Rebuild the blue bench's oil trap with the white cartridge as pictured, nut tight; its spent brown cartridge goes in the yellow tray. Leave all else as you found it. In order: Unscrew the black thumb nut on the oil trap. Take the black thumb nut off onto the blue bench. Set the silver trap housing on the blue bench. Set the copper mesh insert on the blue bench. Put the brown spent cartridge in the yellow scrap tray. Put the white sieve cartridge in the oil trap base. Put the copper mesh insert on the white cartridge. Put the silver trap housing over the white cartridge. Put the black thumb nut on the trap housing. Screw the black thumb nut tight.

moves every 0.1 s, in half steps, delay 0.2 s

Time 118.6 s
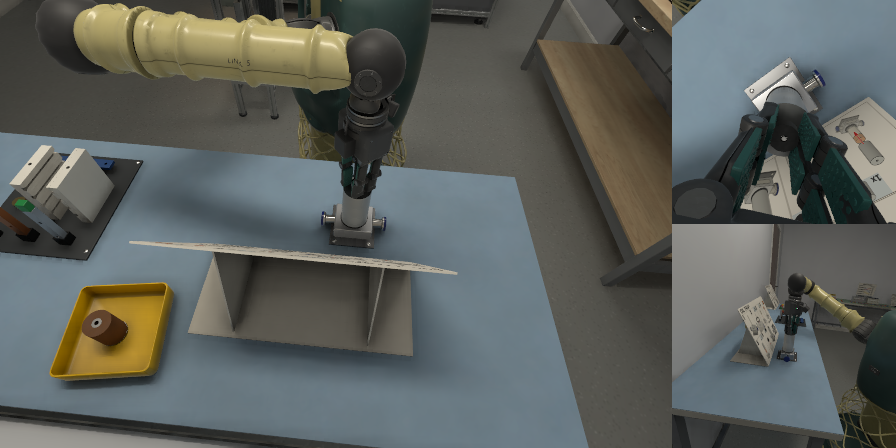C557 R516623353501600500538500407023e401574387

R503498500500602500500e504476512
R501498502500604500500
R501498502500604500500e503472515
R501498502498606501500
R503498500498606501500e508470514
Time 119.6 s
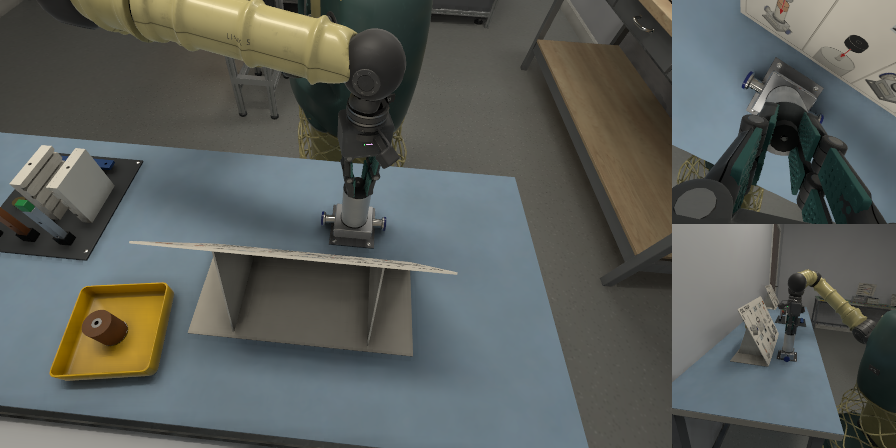C557 R516624353501600500400501504023e404558396

R503498500500608500500e515462524
R503498500498608501500e516460523
R503496500498608501500
R503496500500608500500e524452530
R503496500500610500500e526452533
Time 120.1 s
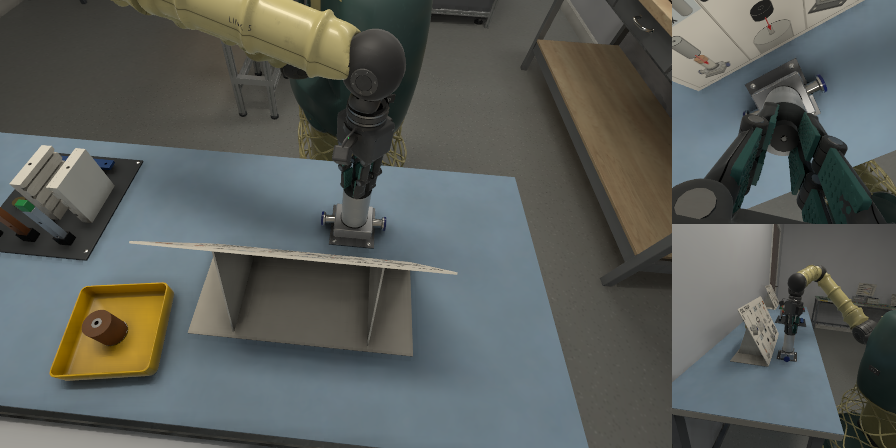C557 R516624353500600500451500587023e409547403

R503496500500606500500
R503496500498572501500
hold
R503496500500504500500
hold
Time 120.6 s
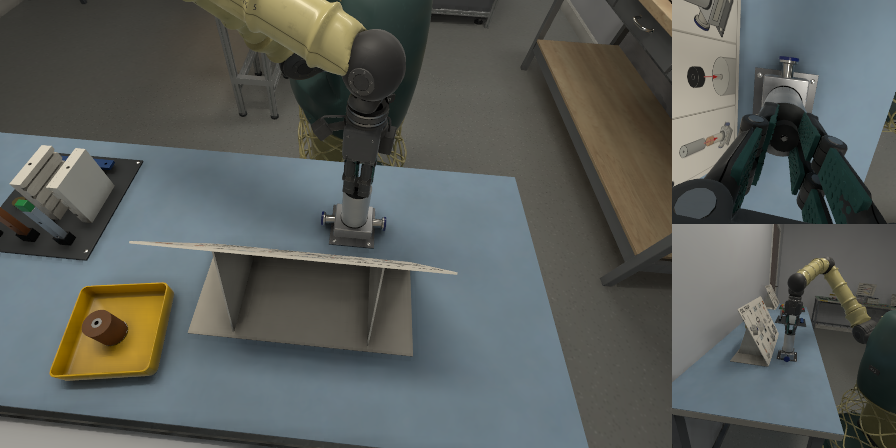C557 R516624353500600500531500595023e415537410

R503496500500498500514
hold
hold
R500500500500500500500
R498500501500496500500
